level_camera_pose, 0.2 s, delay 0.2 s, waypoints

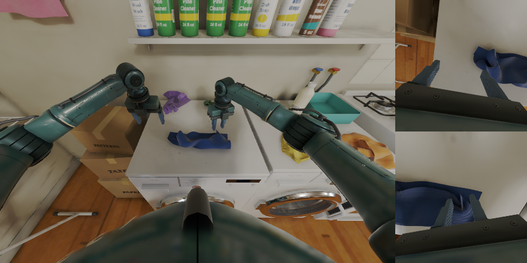R 101 444 479, -2 100 0, 93 1 37, 36. L -200 366 431, 0 98 18, 100 0 -1, 90. Base. Head 0 45. Camera 1356, 0 71 71, 100 0 0
R525611370498600500593501537036 L450591358500598518600500499090 B500500500 E500500

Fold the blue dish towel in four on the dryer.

R525612370498600501593501537028 L450591358500598519600500499090 E503500
